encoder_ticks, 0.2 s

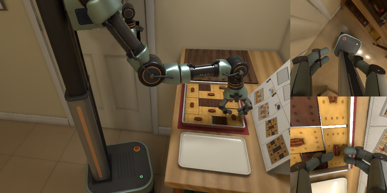R joints 23 10 68 7 -83 15, 574 -328 35, 15 -5 -99, 93 -32 15, 21, tips 0 -20 130, 12 18 131, -12 18 131. L joints -41 4 142 3 -100 113, 200 244 97, 0 0 -100, 34 -94 0, 45, tips 0 32 145, 12 -30 146, -12 -30 146. Torso joints 916. Base. Camera 124 -991 728, 8 78 -62, 99 -15 -6
2314,2159,2823,2125,1103,2224,21,0,-20,130,12,18,131,-12,18,131,1581,2090,3658,2078,908,3333,45,0,32,145,12,-30,146,-12,-30,146,916,0,0,2048

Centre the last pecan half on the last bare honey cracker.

2330,2166,2859,2139,1026,2225,46,0,-33,133,12,34,135,-12,34,135,1581,2090,3658,2078,909,3333,46,0,32,145,12,-31,146,-12,-31,146,916,0,0,2048
